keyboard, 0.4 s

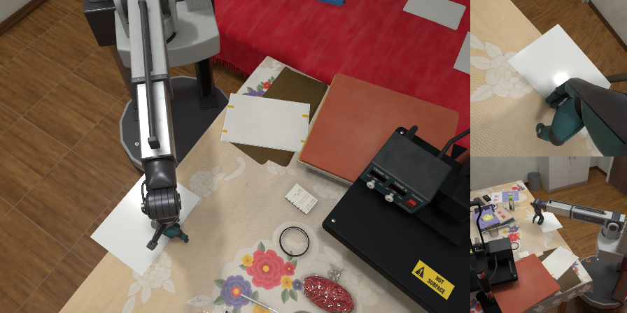R -158 982 243, 47 85 -25, -75 53 40, 44, tips 15 20 122, 21 80 123, 4 78 124, -12 75 120, -27 78 107. Camera 1014, 0 89 45, 100 0 0

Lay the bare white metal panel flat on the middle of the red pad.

> a49 r21 w9 k5 q6 l12 x4 index 0 -7 0 middle 0 -4 -1
